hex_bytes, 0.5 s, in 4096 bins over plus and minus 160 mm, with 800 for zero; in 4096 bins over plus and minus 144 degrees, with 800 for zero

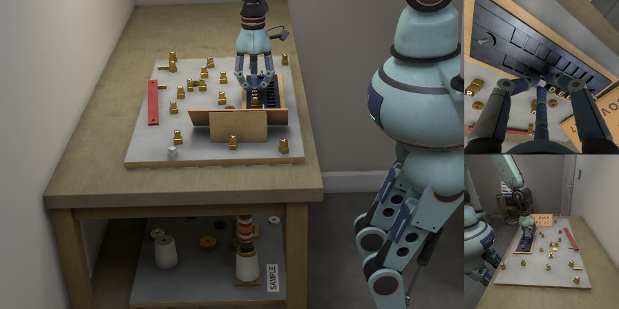R 27 670 1555, -1 100 -6, -1 -6 -100, 12, tips 0 -13 146, 13 7 147, -13 7 147. Base. Camera 722, -2 49 87, 100 4 0

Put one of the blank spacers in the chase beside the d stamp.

7FE7FD807800800800FFF8007EF80183481B8157CE80D819800800800
